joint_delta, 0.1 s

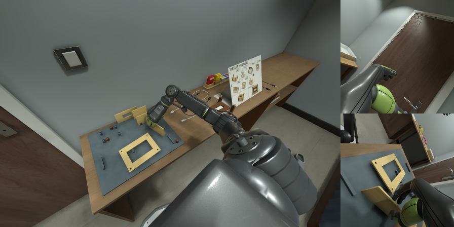R joints 31 45 -23 85 88 -82 -95, 492 -278 85, 34 7 -94, -20 98 0, 20, tips 15 29 124, 24 65 126, 6 64 126, -10 40 66, -22 39 60. L joints -48 11 74 143 108 -25 32, 255 437 388, 90 -44 0, -42 -85 -33, 96, tips 15 12 123, 21 -106 124, 4 -106 125, -13 -107 122, -28 -104 102. Torso joints 421. Base. Head -40 45. Camera 82 -52 632, 54 -45 -71, -64 -77 0

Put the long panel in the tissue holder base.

R498501501501501500499499t500500500i500499500m500500500r500500500l500500500 B500500500 E500500
